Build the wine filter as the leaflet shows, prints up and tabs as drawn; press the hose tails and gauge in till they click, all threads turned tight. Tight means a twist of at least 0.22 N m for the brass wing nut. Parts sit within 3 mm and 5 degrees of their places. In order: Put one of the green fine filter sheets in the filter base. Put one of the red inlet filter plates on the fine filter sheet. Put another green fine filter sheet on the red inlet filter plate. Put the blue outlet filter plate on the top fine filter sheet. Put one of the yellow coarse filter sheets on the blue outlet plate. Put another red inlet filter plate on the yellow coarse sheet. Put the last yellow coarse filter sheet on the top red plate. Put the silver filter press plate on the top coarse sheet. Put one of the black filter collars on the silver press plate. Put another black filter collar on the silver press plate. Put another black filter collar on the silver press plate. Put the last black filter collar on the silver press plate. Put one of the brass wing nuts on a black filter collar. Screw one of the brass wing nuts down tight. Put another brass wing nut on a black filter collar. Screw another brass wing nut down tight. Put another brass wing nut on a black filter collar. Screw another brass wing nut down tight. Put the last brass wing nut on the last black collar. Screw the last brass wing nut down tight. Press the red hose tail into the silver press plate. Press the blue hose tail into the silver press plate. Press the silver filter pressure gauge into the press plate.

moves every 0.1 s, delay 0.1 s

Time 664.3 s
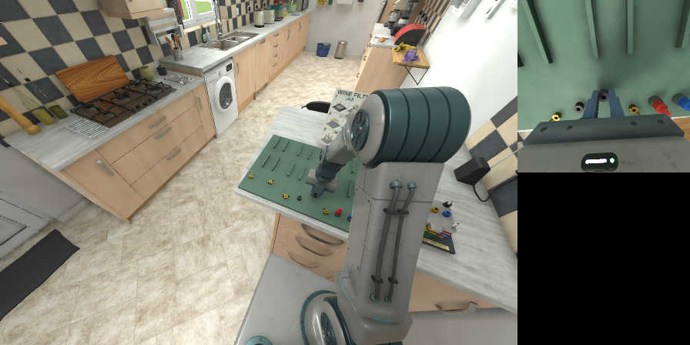C549 R563656354500600500589500455017e548532298

R538478488
R548483484
R555486482
R556487482
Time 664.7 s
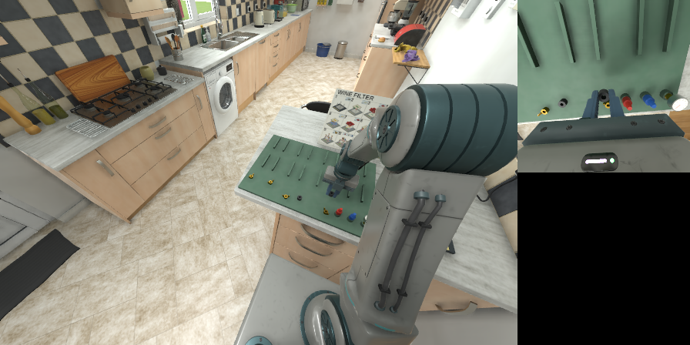C549 R580648349500600500589500455017e554529292

R555488483
R554488483
R555488482
R555487482
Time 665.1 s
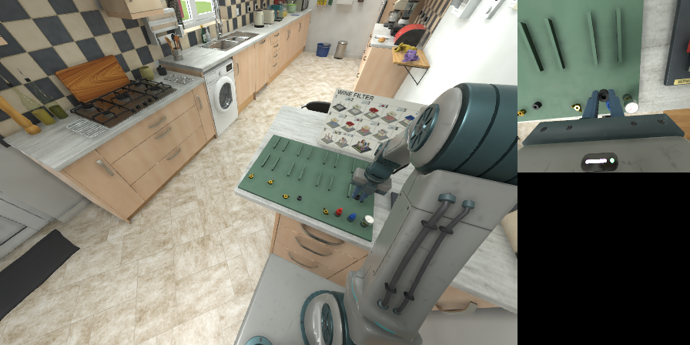C549 R603643342500600500589500455017e562528289

R555488482
R555488483
R555488483
R555488482
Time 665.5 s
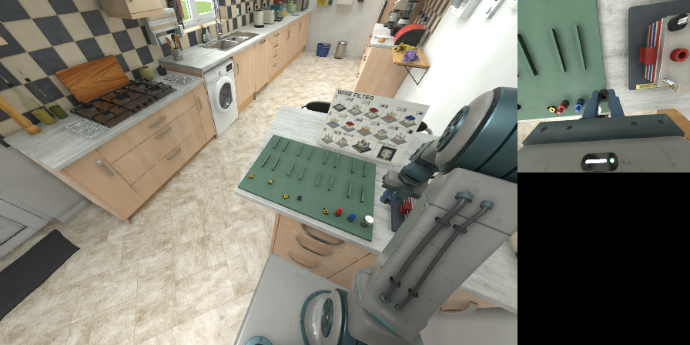C549 R625638335500600500589500455017e570530288

R554489482
R550489484
R540491487e517508504
R528493491
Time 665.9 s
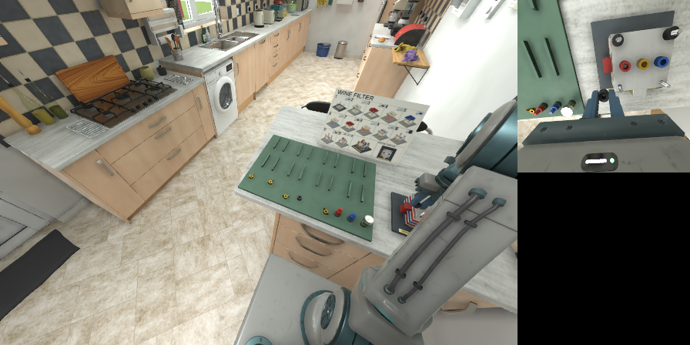C549 R644634328499600500589500455017e579533289

R514497496
hold
R501500500
hold
hold
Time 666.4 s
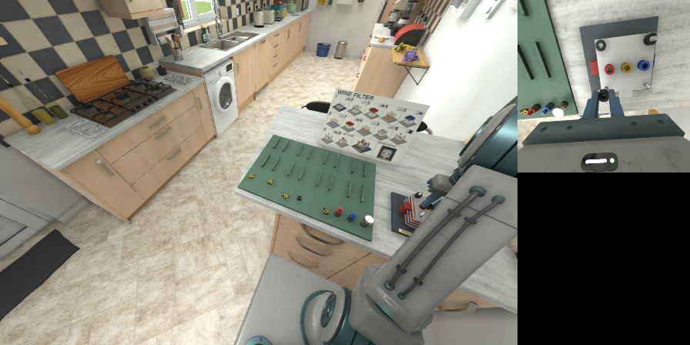C549 R648633327500600500589500455017e581534289

R500501498
R500503497
R500504496
R500504495
R500504495499499500500
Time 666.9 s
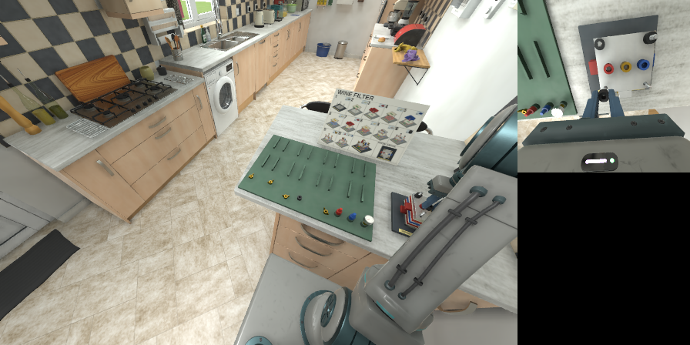C549 R648634326500600500589500455017e581534289

R500504496
R500505498
R500506499
R500506500
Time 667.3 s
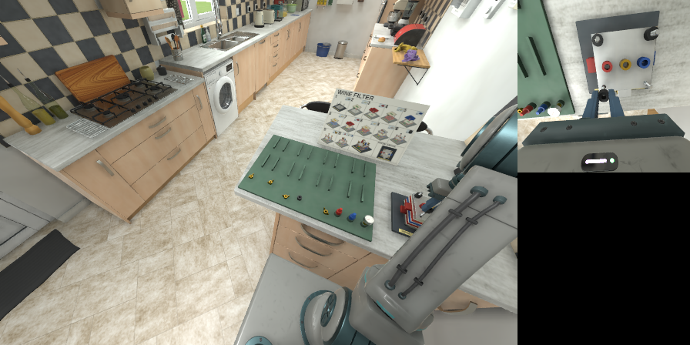C549 R649636325500600499590500456017e582534289

R500506500
R499506500
R499506500
R500506500
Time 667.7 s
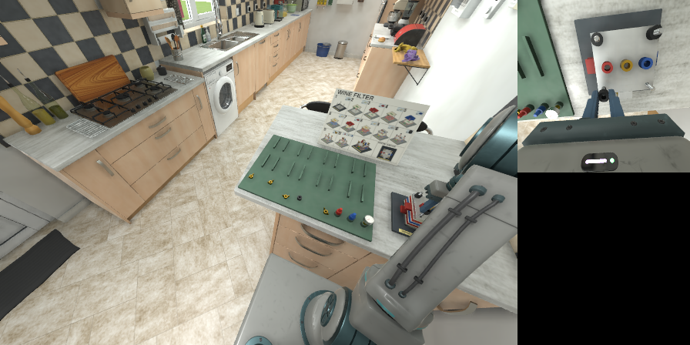C549 R648639325500600499590500456017e582535290

R501506500
R500506500
R500506500
R500506500
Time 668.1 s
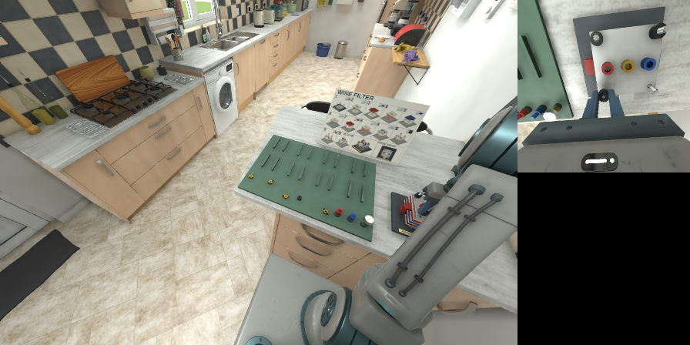C549 R648641325500600499590500456017e583535291

R500506500
R500506500
R500506500
R500505500
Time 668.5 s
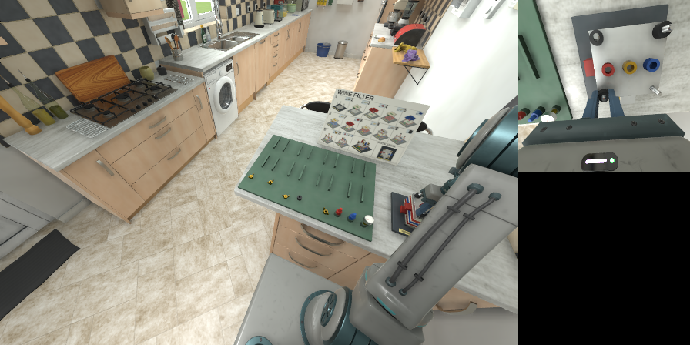C549 R648644325500600499590500456017e584536292

hold
hold
hold
R500500500500500500512
hold
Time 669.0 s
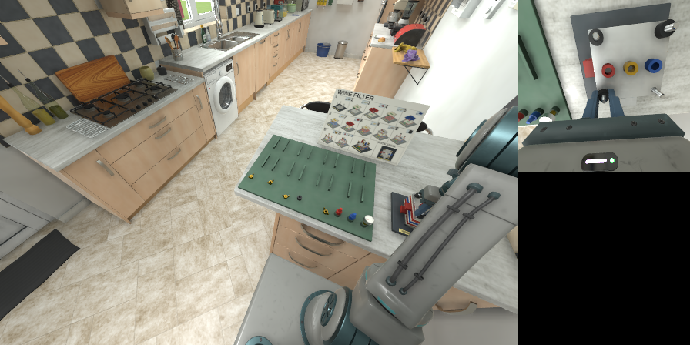C549 R648645325500600499590500456017e584536292

hold
hold
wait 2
R500489499
R499478500
